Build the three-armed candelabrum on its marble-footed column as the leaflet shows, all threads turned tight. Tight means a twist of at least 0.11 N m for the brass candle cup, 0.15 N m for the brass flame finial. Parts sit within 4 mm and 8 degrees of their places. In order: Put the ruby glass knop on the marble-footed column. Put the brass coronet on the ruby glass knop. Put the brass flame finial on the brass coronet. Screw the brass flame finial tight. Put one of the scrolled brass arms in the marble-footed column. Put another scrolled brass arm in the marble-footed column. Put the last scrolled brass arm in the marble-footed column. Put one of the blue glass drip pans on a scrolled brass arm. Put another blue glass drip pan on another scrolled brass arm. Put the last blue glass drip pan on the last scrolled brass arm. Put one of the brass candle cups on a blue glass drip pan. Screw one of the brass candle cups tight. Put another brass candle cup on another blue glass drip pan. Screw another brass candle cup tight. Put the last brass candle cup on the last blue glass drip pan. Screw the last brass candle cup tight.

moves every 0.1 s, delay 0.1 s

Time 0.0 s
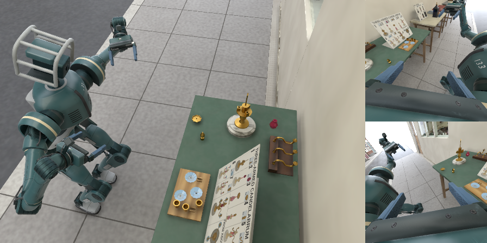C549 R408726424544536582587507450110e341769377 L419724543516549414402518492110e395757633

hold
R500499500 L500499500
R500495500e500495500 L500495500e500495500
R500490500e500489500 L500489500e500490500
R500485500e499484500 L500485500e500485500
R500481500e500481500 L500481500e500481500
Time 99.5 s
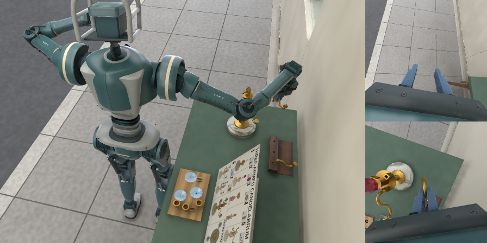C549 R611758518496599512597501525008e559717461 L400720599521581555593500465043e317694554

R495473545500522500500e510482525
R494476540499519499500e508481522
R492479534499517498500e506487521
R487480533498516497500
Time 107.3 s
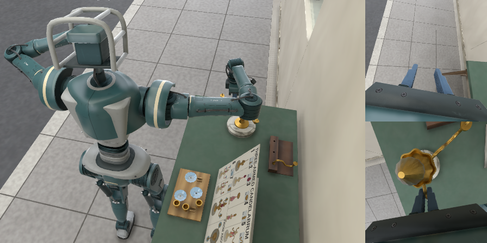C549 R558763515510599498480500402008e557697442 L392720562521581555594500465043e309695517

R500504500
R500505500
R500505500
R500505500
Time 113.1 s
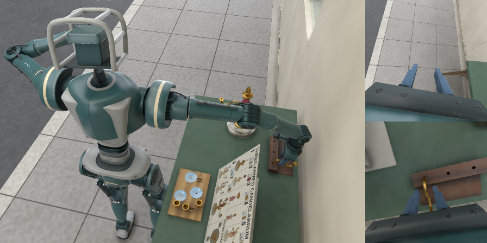C549 R610797445485599502520501598034e556702434 L392720562521581555594500465043e309695517

R500509500e500508505
hold
hold
R500500500500500500466
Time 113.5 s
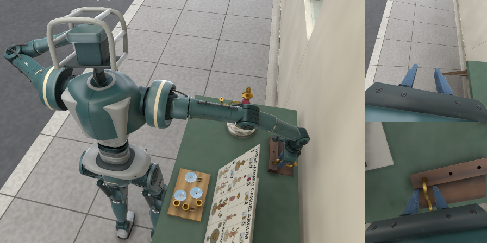C549 R610799445485599502520501598034e556704435 L392720562521581555594500465043e309695517

hold
R500500500
hold
hold
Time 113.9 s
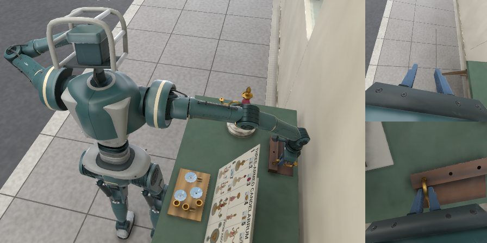C549 R610800445485599502520501598009e556704435 L392720562521581555594500465043e309695517

hold
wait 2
R500491500
R501482500
R501479499
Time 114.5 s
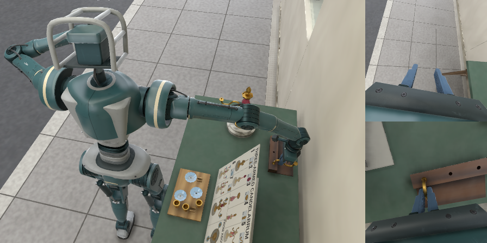C549 R610798445485599502520501598008e556703434 L392720562521581555594500465043e309695517

R500478500
R499471503503504500500
R499465506507510499500
R499467509512516498500
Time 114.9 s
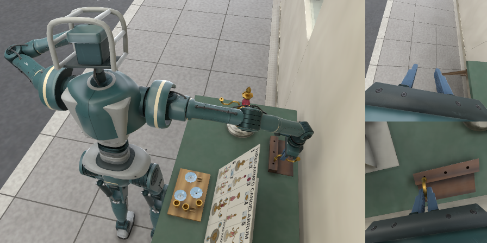C549 R611785446486599506525498597008e554696420 L392720562521581555594500465043e309695517

R499472512516521498500
R500475514518522497500
R500475514518523497500e483490467
R500474513518523498500
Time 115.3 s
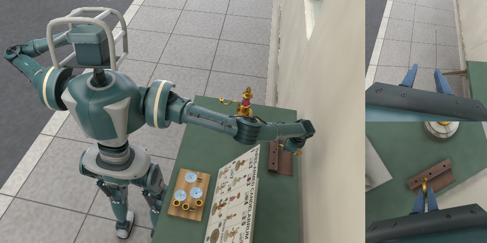C549 R610773451496594533553474581008e548692404 L392720562521581555594500465043e309695517

R501474512518523498500
R501474513518523499500
R501474512518522500500
R501474511518522501500
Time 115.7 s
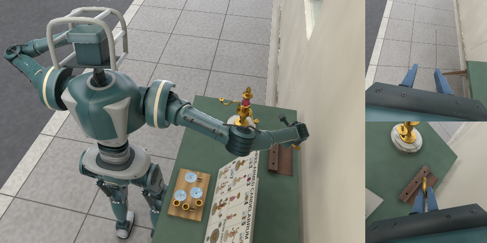C549 R610762457514582556575455548008e540690392 L392720562521581555594500465043e309695517

R501474511518523502500
R501474511518522503500
R501475510518522504500
R501475509518521506500
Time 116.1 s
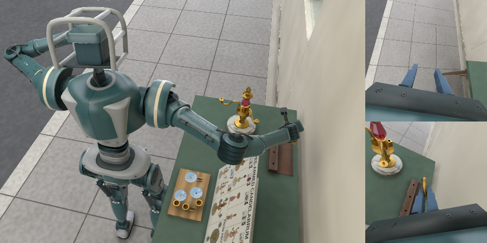C549 R611752461530567567586450511008e534688387 L392720562521581555594500465043e309695517

R501475509519521507500
R501476509519521507500
R501476508519520507500
R501477508518520508500
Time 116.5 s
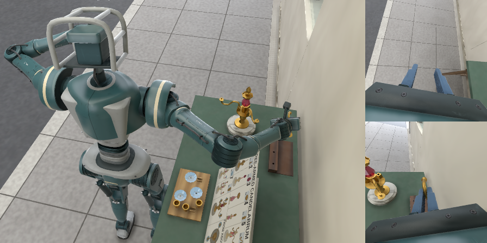C549 R611741465548551571587462469008e530685383 L392720562521581555594500465043e309695517

R500478509518520509500
R500480510519520509500
R500482511519520509500
R499486512519519509500
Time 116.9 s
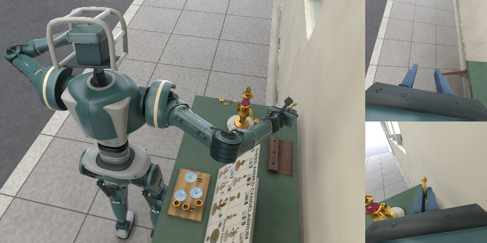C549 R611730470565538566573491432008e529678384 L391720562521581555594500465043e309695517

R498488514519519510500
R498491516519519511500
R498494517518519511500
R497496518518519511500
